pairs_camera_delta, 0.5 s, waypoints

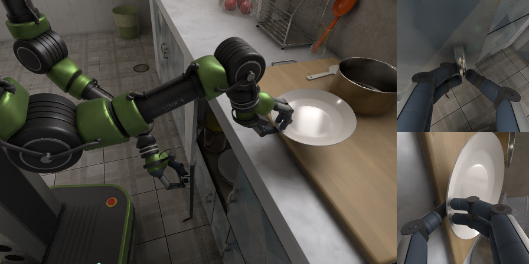R 211 -25 610, 79 22 57, 54 -70 -48, 0, tips 0 -23 149, 12 -8 133, -12 -9 132. L -55 169 849, 67 61 41, -29 73 -62, 0, tips 0 11 145, 12 -5 145, -12 -8 145. Camera 924, 3 -70 -71

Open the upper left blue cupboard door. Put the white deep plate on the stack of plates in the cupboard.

R: position x=-87 y=-9 z=-1 rotation rx=+0.6 ry=-2.6 rz=-3.2 thumb thumb_x=+0 thumb_y=+15 thumb_z=-4 index index_x=+0 index_y=-12 index_z=-12 middle middle_x=+0 middle_y=-12 middle_z=-12 | L: position x=-133 y=-30 z=+23 rotation rx=-0.9 ry=+16.9 rz=+16.4 grip=-1 thumb thumb_x=+0 thumb_y=-28 thumb_z=-17 index index_x=+0 index_y=+18 index_z=-11 middle middle_x=+0 middle_y=+21 middle_z=-11
